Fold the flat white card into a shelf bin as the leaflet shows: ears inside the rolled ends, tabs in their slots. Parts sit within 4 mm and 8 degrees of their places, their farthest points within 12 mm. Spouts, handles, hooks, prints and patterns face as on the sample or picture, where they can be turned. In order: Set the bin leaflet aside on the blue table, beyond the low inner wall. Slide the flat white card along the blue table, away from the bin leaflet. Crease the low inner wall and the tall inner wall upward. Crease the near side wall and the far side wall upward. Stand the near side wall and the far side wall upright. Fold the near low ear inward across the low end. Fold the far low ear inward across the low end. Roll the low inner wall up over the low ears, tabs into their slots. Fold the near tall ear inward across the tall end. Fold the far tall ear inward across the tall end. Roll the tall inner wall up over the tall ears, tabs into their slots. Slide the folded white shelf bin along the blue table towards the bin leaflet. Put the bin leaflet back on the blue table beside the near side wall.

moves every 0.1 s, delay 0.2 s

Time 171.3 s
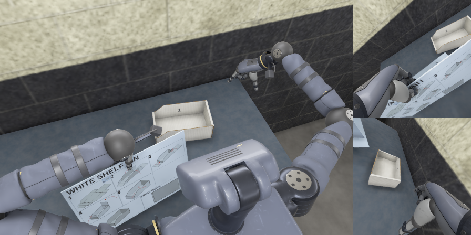C553 R562718458500600500407500537072t515488623i515605624m506544575r490540566l478539559e627687387 L460696353510598481548478415000t516463624i525451624m503451624r488451621l472444609e399637303

L549499506i494513493r501504498e540472536
L549499506e543476534
L548499507i496512494r501505498e545480532
L548499508i502508496r500502499e546484529
L548500509e547487526
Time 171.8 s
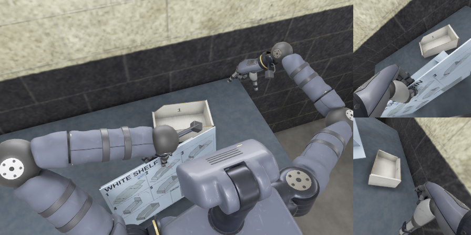C553 R562718458500600500407500537072t515488623i515605624m506544575r490540566l478539559e627687387 L486696357511598480548478415000t514462624i517450624m503451624r488453621l472444609e421622323

L549500511i502512495r500499501e547491524
L552508514499500499500t504474488i500513495m501503499r500501500e549496526
L555515518e551501527
L556521520e552505526
L493502504499500501500e490500496 B500500500
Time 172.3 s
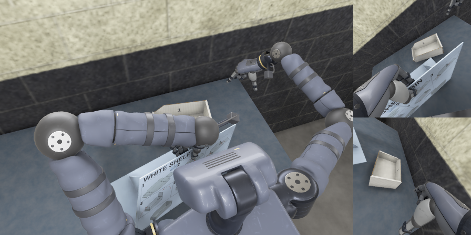C553 R560717456500600501407500537072t515488623i515605624m506544575r490540566l478539559e627687387 L510690361511598481549478415000t513465624i521452623m504454621r488454620l472444609e444617334

hold
hold
Li499507496m500504498r501504498
R501499499
L502497501
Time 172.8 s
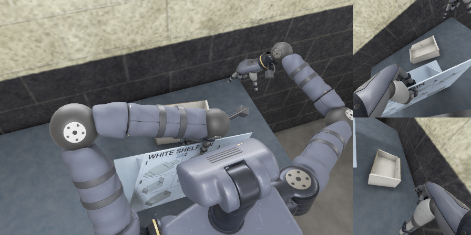C553 R561718458500600500407500537072t515488623i515605624m506544575r490540566l478539559e627687387 L510690363512597480549477416000t514466625i521455622m504452623r487451622l472444609e442617333

R502502501 L498493501
R499500500 L495490500501500498500t503471488
L495487498501499496500
L502490500501497493500
L513495504500496489500
